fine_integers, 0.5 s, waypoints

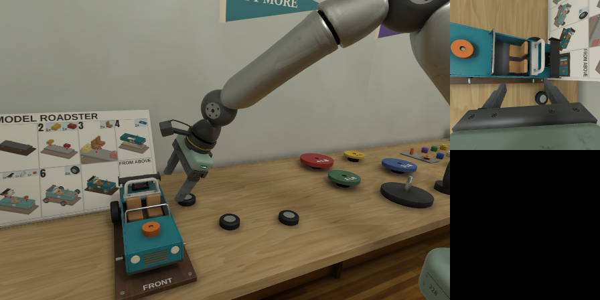R 683 -157 974, 49 -11 -86, 54 -74 40, 80. Base. Camera 504 402 1250, 10 -95 -31, -99 -11 3
68349,-15701,97371,26191,9542,6322,8000,0,0,0

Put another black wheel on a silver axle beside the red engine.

54580,-22598,93648,28665,15354,9152,8000,-13,-5,-4
